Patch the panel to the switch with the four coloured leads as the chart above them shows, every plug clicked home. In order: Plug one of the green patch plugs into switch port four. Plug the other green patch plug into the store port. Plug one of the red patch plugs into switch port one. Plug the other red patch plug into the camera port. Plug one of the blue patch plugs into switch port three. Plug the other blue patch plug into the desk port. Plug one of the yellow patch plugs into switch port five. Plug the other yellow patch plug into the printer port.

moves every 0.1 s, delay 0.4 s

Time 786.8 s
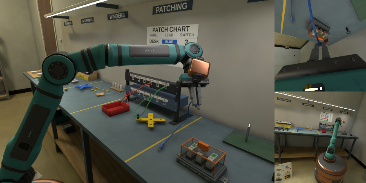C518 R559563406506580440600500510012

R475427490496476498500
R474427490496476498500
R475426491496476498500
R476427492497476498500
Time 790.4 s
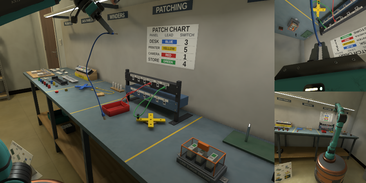C518 R472498447565574513480500598012

R473501533500487500500
R465505542500484499500
R466509540501485499500
R472515533501487499500
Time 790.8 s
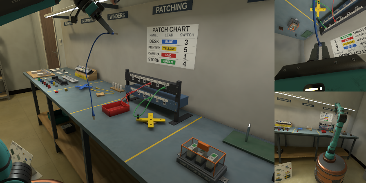C518 R472498448565574514479500598012

R478518527502489500500
R483521520501491499500
R489524514501494499500
R493526508501496499500
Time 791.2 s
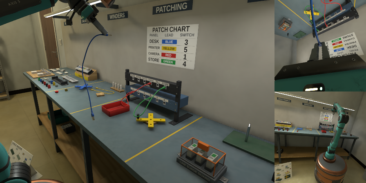C518 R462501461563574524464501593012

R496528504501498499500
R498529501501499499500
R499531500501500499500
R499534499501500499500
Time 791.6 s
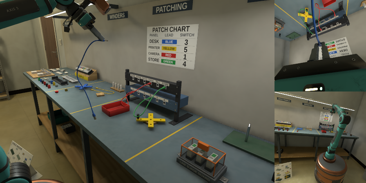C518 R458508467562573530456500590012

R499538499501500499500
R500545499
R501552499500500499500
R502557500500499499500
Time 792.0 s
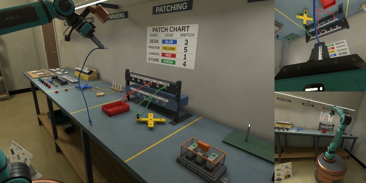C518 R457518467563572531456500590012

R504561502
R509564505501497499500
R514566509501496499500
R521564513501494499500
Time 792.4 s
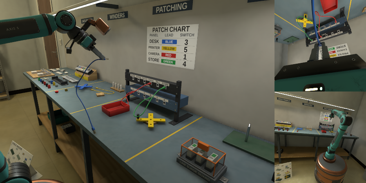C518 R457533467563571531456500590012

R528561517501493499500
R535557522502491498500
R540553526502489498500
R545549529503488497500
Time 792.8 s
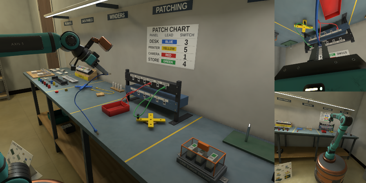C518 R461554470563570534452500588012

R548545531503487497500
R549540531503487497500
R548535531502488497500
R545530529502490497500
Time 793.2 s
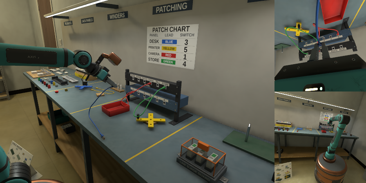C518 R473572478560568542443500582012

R542526529502491497500
R537522527502493498500
R532519524501494498500
R525514519
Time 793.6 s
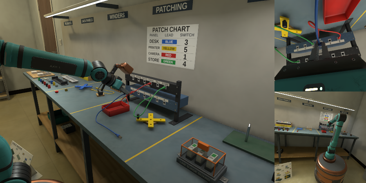C518 R488584488556565552432500574012

R519509514
R513506511
R510504509501499500500
R507503506
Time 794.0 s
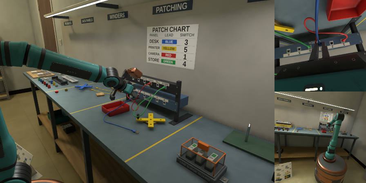C518 R499591496553563556427500569012

hold
hold
hold
hold
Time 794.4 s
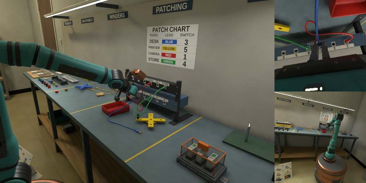C518 R504593500553563557426500568012

hold
R499498499
R498498500
hold
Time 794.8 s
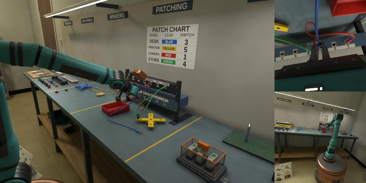C518 R504593500552563557426500568012

hold
R499498499
hold
hold
hold
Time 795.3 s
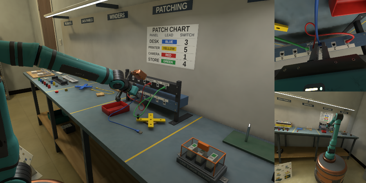C518 R504593500552563557426500568012

hold
hold
R502498502502498498500
R505498505503496497500
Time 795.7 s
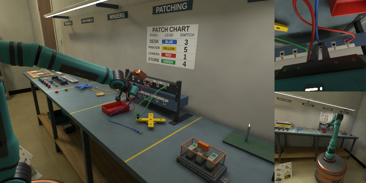C518 R504593500552563557426500568012

R507499507503496497500
R508499507
R506499506
R505498504
R503499502
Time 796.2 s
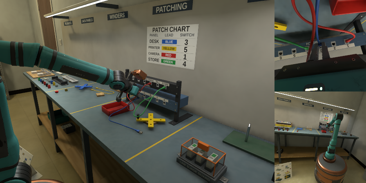C518 R505593501552560560424500565012

R502500500
R502501499
R503502498
R503503498
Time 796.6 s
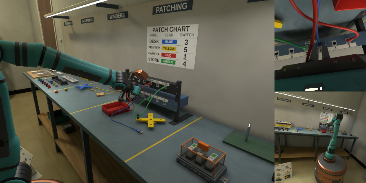C518 R507593503552560561424500565012

hold
R502501500497505503500
R502499502494509506500
R501496503491513508500
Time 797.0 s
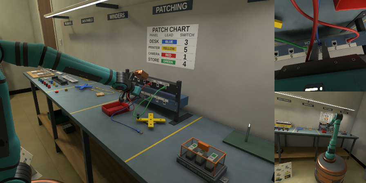C518 R507594503551560562423500564012

R500494505491513508500
R499494503
R499495502497505503500
hold
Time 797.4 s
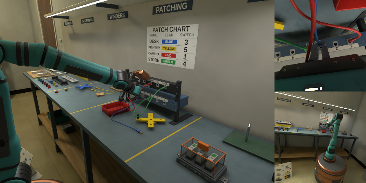C518 R508594503552565555428499569012

R500496500500501500500
hold
R499497500
hold
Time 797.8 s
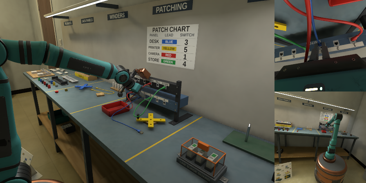C518 R508593504553571547434500575012

hold
R501497502
R503497503
hold
